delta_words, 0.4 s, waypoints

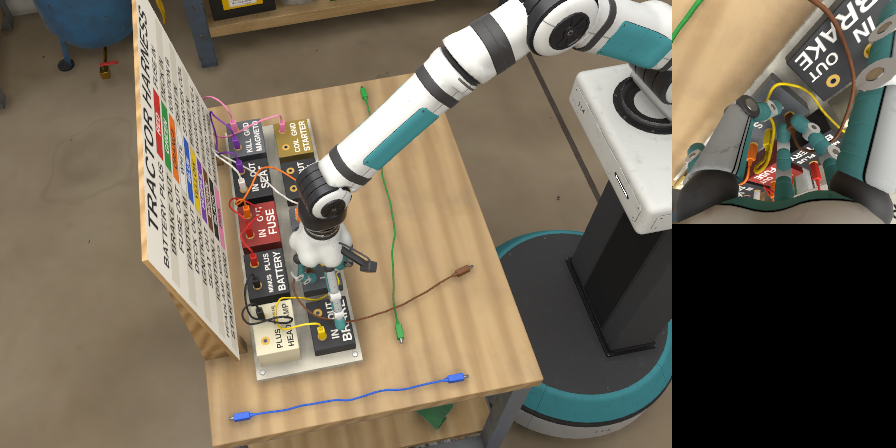R -85 1107 623, -10 100 0, -100 -10 -1, 18, tips 0 -17 147, 113 -37 129, 11 12 146, -11 14 146, -113 -36 129. Base. Camera 1171, -4 84 55, 100 5 0

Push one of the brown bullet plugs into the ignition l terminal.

R right 2 down 1 away 1 tipaway 0 open 2t500500500i500500500m474495487r525498490l501500501 B500500500
